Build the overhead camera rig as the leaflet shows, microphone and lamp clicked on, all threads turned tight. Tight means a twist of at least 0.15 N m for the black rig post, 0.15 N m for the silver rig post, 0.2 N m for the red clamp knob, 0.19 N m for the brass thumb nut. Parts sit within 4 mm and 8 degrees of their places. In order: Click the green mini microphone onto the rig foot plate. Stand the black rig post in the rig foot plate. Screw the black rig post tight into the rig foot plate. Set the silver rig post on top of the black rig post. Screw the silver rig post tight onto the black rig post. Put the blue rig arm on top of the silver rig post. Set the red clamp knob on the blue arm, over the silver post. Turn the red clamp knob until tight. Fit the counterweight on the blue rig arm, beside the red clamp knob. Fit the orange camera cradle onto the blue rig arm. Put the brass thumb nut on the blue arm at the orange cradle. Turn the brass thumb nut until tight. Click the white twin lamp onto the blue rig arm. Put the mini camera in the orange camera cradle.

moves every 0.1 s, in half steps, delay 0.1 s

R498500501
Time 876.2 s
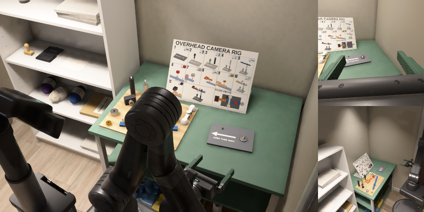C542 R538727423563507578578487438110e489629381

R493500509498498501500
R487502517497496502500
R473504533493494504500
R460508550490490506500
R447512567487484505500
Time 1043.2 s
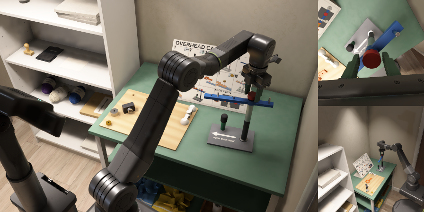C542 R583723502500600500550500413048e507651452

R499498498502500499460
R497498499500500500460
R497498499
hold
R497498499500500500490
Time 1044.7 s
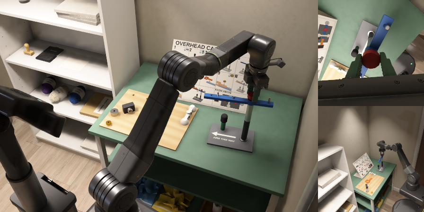C542 R584723502500600500504500400036e507651451

R497506499498602501500
R497506499498602501500
R496506500500602500500
R496506500500602500500
R497506499499602503500
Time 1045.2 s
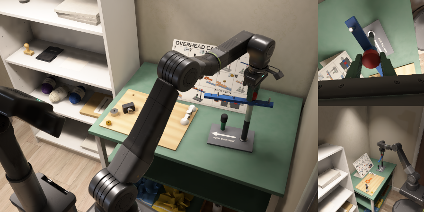C542 R583723502501600500421501439036e506650451

R497506499499602503500
R496506500501602502500
R496506500501600502500
R497506499499600503500
R497506499501602502500
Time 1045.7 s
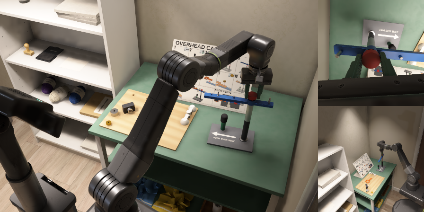C542 R584723502500600500404500528036e507651452

R496506500501602502500
R496506500501602502500
R496506500501602502500
R496506500501602502500
R497506499501604502500
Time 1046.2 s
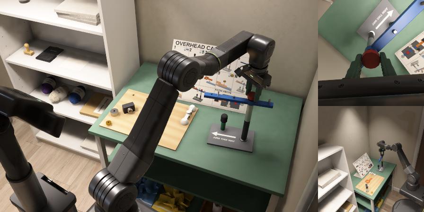C542 R584723502501600500457501590036e507651451

R497506499501606502500
R497504499500606500490
R497504499500598500490
R496504500500564500490
R497502499500528500500
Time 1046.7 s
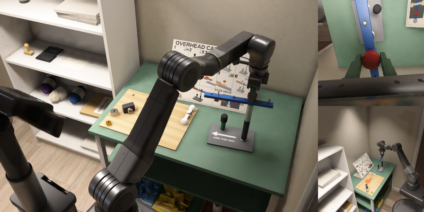C542 R583723502500600500544500590037e507651452

hold
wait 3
R499502498500504500518
hold
hold
hold
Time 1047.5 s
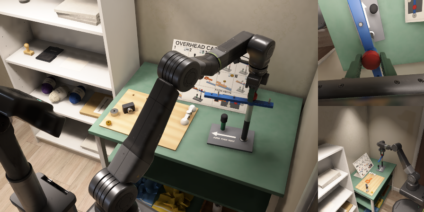C542 R583724502500600500547500588055e507651452

hold
R497498499
R497492499
R497484499
R497468499500498500500
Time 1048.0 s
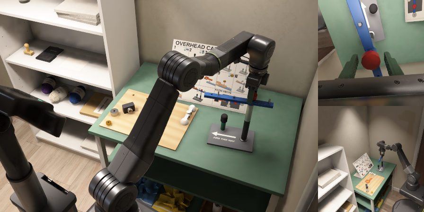C542 R583723502500600500548500588055e507651452

R497450499
R489444502499494498500
R479454503495486496500
R466470506490478495500
R456488508487472494500
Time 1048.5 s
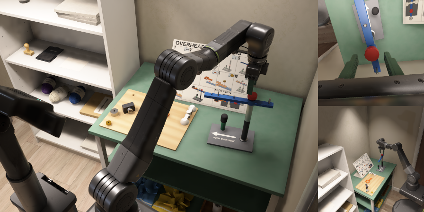C542 R580711503502600496539503592055e503648451

R448498510486466492500
R446500511486464492500
R447500513486466492500
R449502512487466494500
R449504512487464494500
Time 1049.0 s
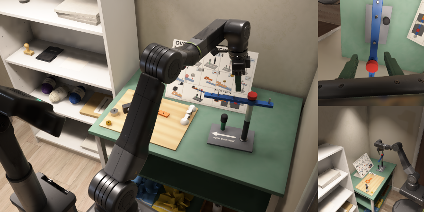C542 R567711506511598486512512599055e494644452

R450504509486464492500
R449504512486466492500
R449504512485466495500
R450504514485466495500
R451504511487466494500
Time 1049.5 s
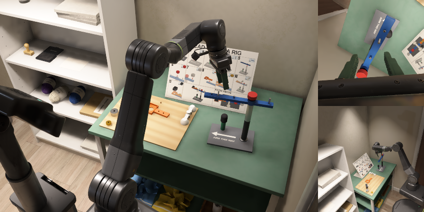C542 R553713510524595478477527594055e482639452

R449506512487464494500
R449506512485464495500
R452506513485466495500
R452508513485466495500
R452508513485466495500
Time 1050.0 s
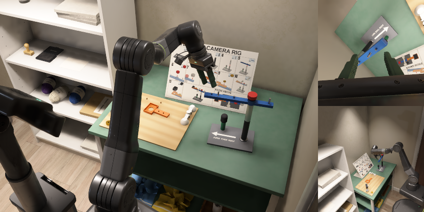C542 R539715514537590476451541577055e473636452

R453506512486468497500
R461506509489474497500
R474504507492480498500
R485502502496488498500
hold
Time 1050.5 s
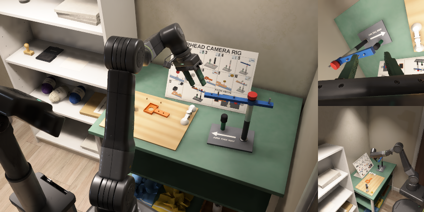C542 R531716516544586476437549560055e468635452

R499498498500500500500
hold
hold
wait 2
R501500495
hold
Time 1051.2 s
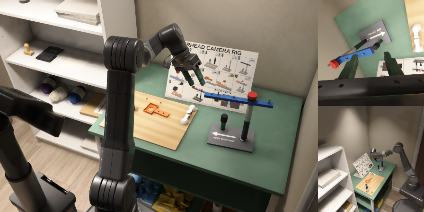C542 R530717516545586477437549560055e467635452

R501498497
hold
hold
R495500499497496499500
R487502501496490498500
R477504504493484497500
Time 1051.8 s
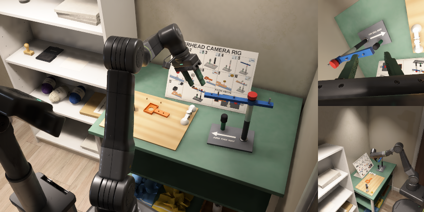C542 R530717517546586477436550558055e467635452

R467506508491478496500
R461508512486472497500
R454510513486468497503
R453510514485466495500
R450510514484466496505
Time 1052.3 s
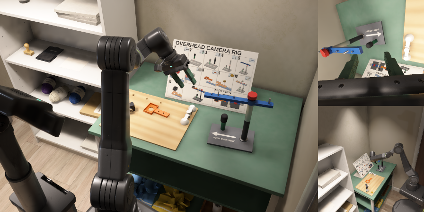C542 R519719520555581480425559532055e461635452

R450512514484466496500
R453512514485466495500
R454512513485466495500
R453512514484466496500
R453514514484466496500
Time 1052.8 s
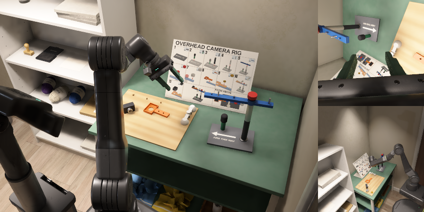C542 R506723525564576487424564497060e454635453

R452516513483466494500
R453516514484466493500
R453516514485466495500
R453516514484466496500
R453518514483466494500
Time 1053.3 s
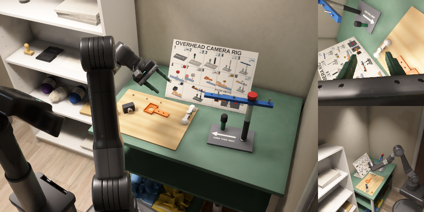C542 R492728529571571498433565464060e447636455

R453518514483468494500
R454520513483468494500
R455520515484466493500
R454520513484466493500
R454522513483466494500
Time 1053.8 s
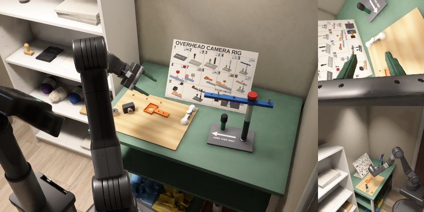C542 R480733534574566509454560435060e441638457

R454522516483468494500
R455524515484468493500
R454524513484466493500
R456524512484466493500
R457526514484468493500
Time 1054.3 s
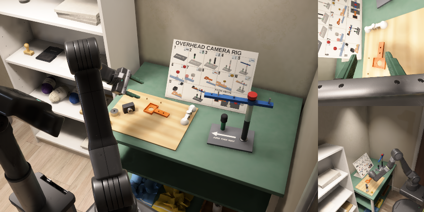C542 R467740538574564522481551416060e435641460

R455528515481468492500
R457528514481466492500
R456530512483466491500
R459532513483468491500
R457532514483468491500
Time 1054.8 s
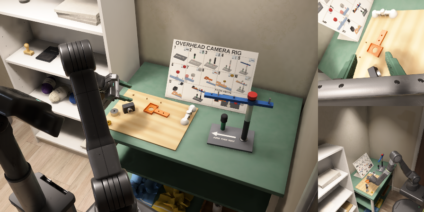C542 R455749543570563533512536407060e429645464

R459532513483468491500
R461534512485466490500
R461536512485466490500
R462538511483468491500
R462538511483468491500
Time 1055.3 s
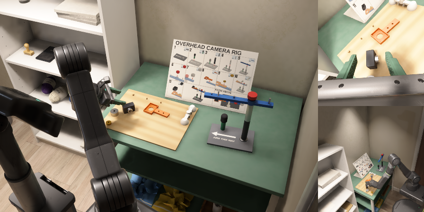C542 R444759547564563544543519411060e423650468

R464540510485466490500
R468538510485468490500
R472534508486472492500
R476528507489478493500
R484520505492484495500
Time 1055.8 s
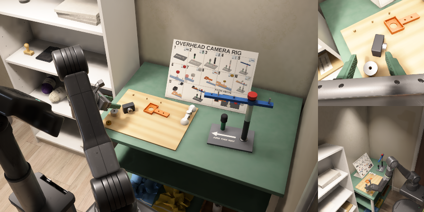C542 R436768549557564551565504424060e421654472

R490510503496490498500
R497504499
hold
R501498497
hold
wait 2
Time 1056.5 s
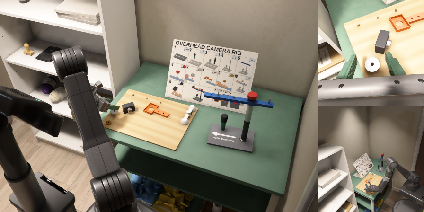C542 R434770550555564553569500428060e420656473

R502508499
R502520499
R504536500500498500500
R504544500
R503542501
R500534500
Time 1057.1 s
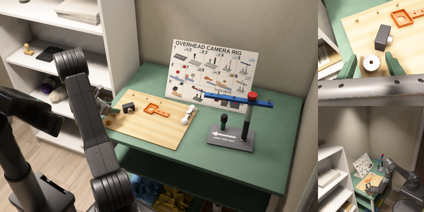C542 R435777550555564553570500428060e419661477

R501522497
R501512497
hold
hold
R502498499500500500460
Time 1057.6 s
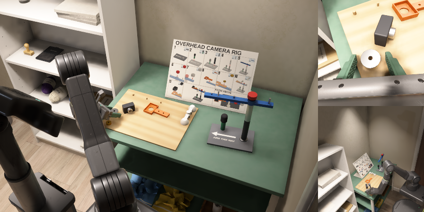C542 R435783550555564554570500428060e418665480

R502498499500500500460
R501498497500500500460
hold
R499498498500500500460
R500498500500500500461
hold
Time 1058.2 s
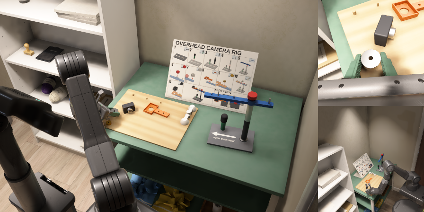C542 R435783550555564553570500428039e418665480

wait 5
R501498497
hold
hold
R501490497
R501480497
R505462497
R510446497500502500500
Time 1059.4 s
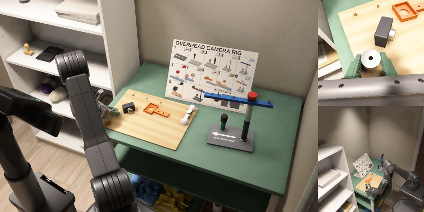C542 R435781550555564553570500428039e419664479

R521426492500504500500
R531414489500506500500
R544408483502508499500
R554408481502510499500
R562410479500510500500
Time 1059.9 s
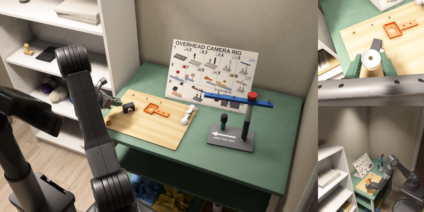C542 R443760548557564551566500425039e427647466

R567414479500510500500
R571418478502510499500
R574422476502510499500
R580428473499510498500
R584432473499510498500
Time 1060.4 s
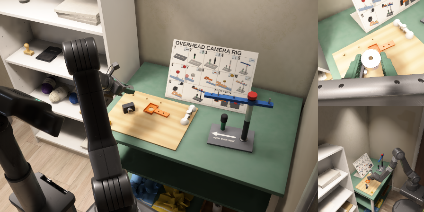C542 R462738542561565545559500419039e439635452

R586436472500510500500
R587438471500510500500
R590442472502510499500
R592448471502510499500
R595452468500510500500
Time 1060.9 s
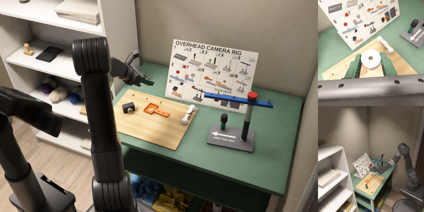C542 R485722535565565540552500414039e449628439

R597456467500510500500
R597460467501510497500
R598464469501510497500
R600466468500510500500
R602470467500510500500
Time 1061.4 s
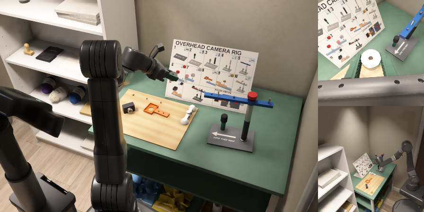C542 R509713528568564534545500410039e455626433

R602474467502510499500
R602478467501510497500
R602480467499510498500
R602484467500510500500
R602488467500510500500
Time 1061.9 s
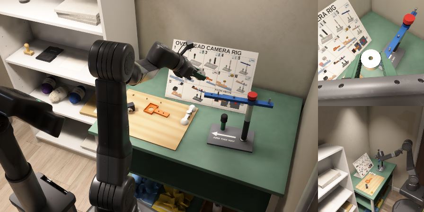C542 R537707520571565527536500407039e463626430

R603490466501510497500
R603494466502510499500
R602496467500510500500
R602500467499510498500
R602502467501510497500
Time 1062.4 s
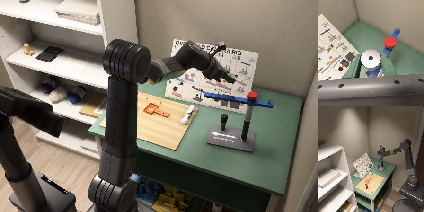C542 R565705511573565521527500404039e473628433

R602506467502510499500
R600510468500510500500
R595514468500510500500
R587516471500508500500
R570512477501506497500
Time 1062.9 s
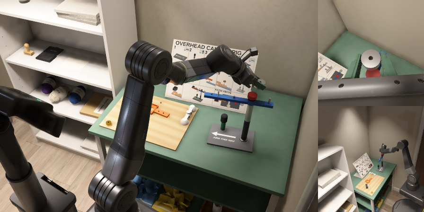C542 R596708501575565514518500402039e490635439

R552510483501506497500
R533506489
R517502494500502500500
hold
hold
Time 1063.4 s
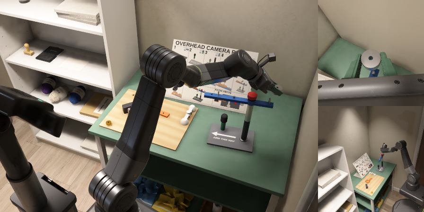C542 R607711498576565511514500401039e495638441

hold
R497498499
hold
R496498500
hold
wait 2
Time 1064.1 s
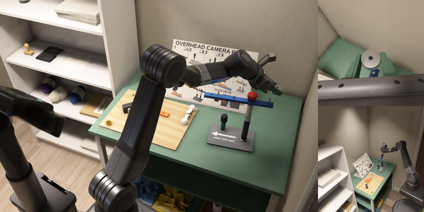C542 R607711498576565511514500401039e495638441

R489502497
R481508495
R475516494
R475522494
R484524496
R492522498
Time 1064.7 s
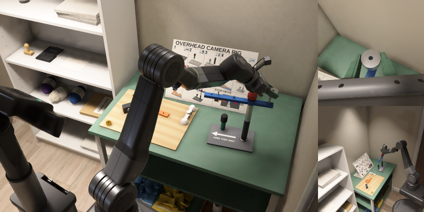C542 R602715497576564511514500401039e494637440

R496516498
R499508498
R499502498
hold
hold
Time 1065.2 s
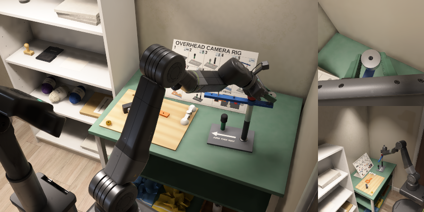C542 R602719497576565511514500401039e495638441

hold
R497502499
R497506499
R497510499
R497514499
R499518498
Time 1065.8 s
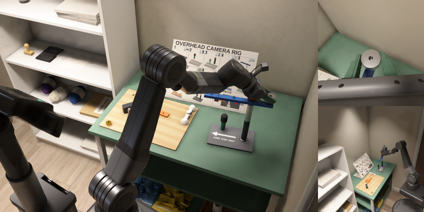C542 R602722497576565511514500401039e495639442

R499518498
R496512498
R496506498
hold
hold
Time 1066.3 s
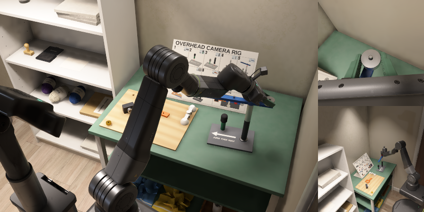C542 R602725497576564511514500401039e497640442

R497500499500500500518
hold
hold
hold
R500496500
R499490498
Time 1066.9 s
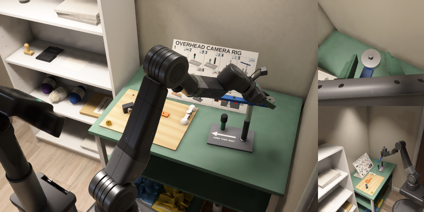C542 R602725497576565511514500401057e497640442

R497480499
R496464500
R492452502500502500500
R478444506500504500500
R461440516500506500500
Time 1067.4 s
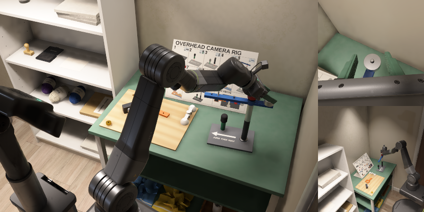C542 R600715498576565510513500401057e492637440

R441444526500508500500
R425452534500512500500
R411466539501514502500
R405476543501514502500
R403488544499514503500
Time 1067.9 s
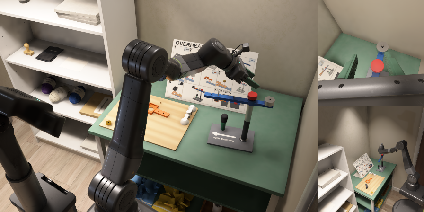C542 R580704508576565502502501400057e480633442

R400494544499514503500
R400502544501514502500
R400508544501514502490
R403518544501514502500
R405526543499514503489
